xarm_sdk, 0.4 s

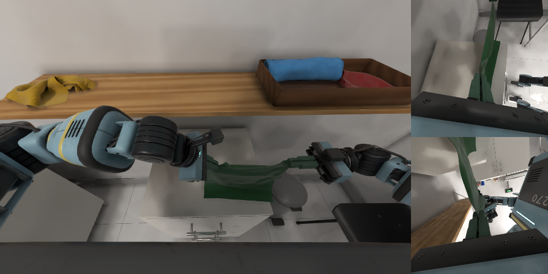R 397 -256 966, -1 100 -7, -100 -1 0, 2. L 392 -23 963, 23 -54 -81, -96 0 -28, 2. Base. Head 0 49. Camera 186 0 1323, 66 0 -75, 0 -100 0
right.set_servo_cartesian([397.4, -256.3, 965.7, 179.2, 85.8, -90.2])
right.set_gripper_position(14)
left.set_servo_cartesian([392.1, -23.3, 962.6, -161.2, -31.1, -100.3])
left.set_gripper_position(16)
base.move(0.0, 0.0, 0.0)
head.move(0.1, 48.8)

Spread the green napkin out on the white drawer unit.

right.set_servo_cartesian([438.6, -256.3, 928.1, 193.1, 85.7, -76.2])
right.set_gripper_position(22)
left.set_servo_cartesian([429.1, -22.8, 924.5, -150.8, -28.9, -105.0])
left.set_gripper_position(26)
base.move(-0.2, 0.0, 0.0)
head.move(0.1, 48.7)
